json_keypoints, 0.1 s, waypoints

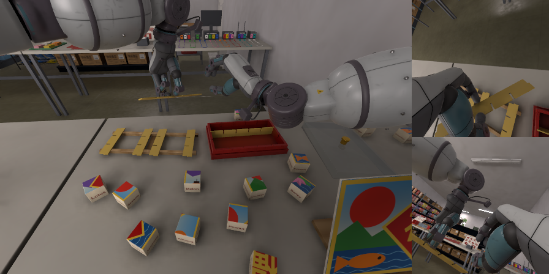R 773 -227 219, 80 32 -51, 53 1 85, 27, tips 21 34 153, 30 81 154, 6 81 154. L 809 -95 164, -46 -8 -89, -74 -51 43, 13, tips 24 -34 134, 26 -80 136, 9 -55 80. Base. Camera 268 -28 428, 73 -25 -63, -33 -94 0
{"right": {"points": [677.2, -265.7, 279.9, 760.6, -227.0, 199.3, 785.5, -226.5, 238.8], "thumb": [21.1, 34.4, 153.3], "index": [30.2, 81.4, 154.1], "middle": [5.9, 81.5, 154.5]}, "left": {"points": [864.5, -85.5, 270.6, 797.0, -103.5, 171.6, 821.9, -86.4, 157.2], "thumb": [24.2, -33.9, 133.5], "index": [25.8, -80.2, 135.7], "middle": [8.8, -55.3, 79.7]}, "base": [0.0, 0.0, 0.000]}

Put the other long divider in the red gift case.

{"right": {"points": [677.9, -264.4, 279.9, 761.5, -226.6, 199.0, 786.6, -226.5, 238.6], "thumb": [22.1, 35.0, 152.5], "index": [30.4, 81.5, 154.1], "middle": [6.0, 80.5, 154.3]}, "left": {"points": [876.1, -146.2, 290.1, 798.9, -154.9, 198.1, 814.1, -148.3, 186.9], "thumb": [24.3, -39.3, 131.2], "index": [26.4, -73.9, 133.2], "middle": [8.8, -55.3, 79.6]}, "base": [0.1, -0.2, -0.001]}
